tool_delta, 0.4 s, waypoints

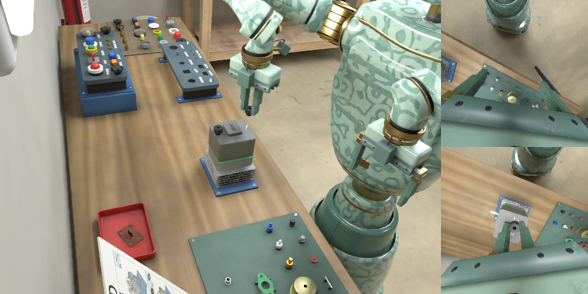R 105 522 770, 0 100 1, 78 1 -62, 21. L 359 542 554, -1 100 1, 60 1 -80, 110. Base. Camera 740, 4 65 76, 100 -6 0

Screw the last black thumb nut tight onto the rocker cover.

R501501505500500500480 L500500500 B500500500
